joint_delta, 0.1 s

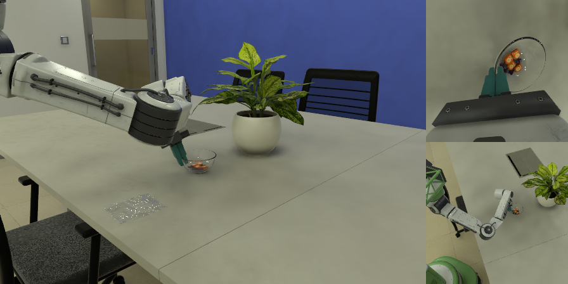R joints 97 69 -89 103 -129 89 -20, 686 -361 42, 14 -31 -94, 39 -86 34, 5. Torso joints 335. Camera -374 -488 401, 96 3 -27, 2 -100 -1

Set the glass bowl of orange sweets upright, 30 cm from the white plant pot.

R499500500498501500499514
